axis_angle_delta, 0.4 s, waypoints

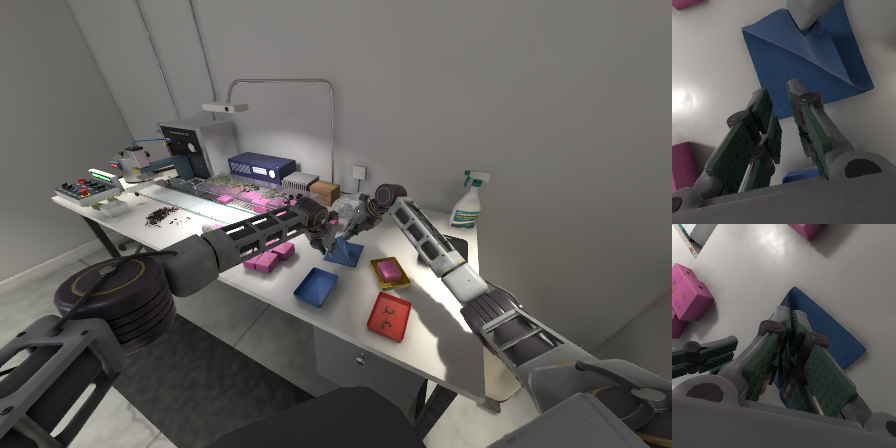R 731 -293 851, 44 41 -80, -17 -83 -52, 2. L 693 -203 826, 33 -31 -89, -67 -74 1, 18. Camera 99 -26 1352, 78 -27 -56, -33 -95 0

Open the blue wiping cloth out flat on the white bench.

right position: 0.0 0.0 0.1; gripper: 0.0
left position: 1.9 -1.0 -3.5; rotation: -0.62 -0.78 0.00 1.9
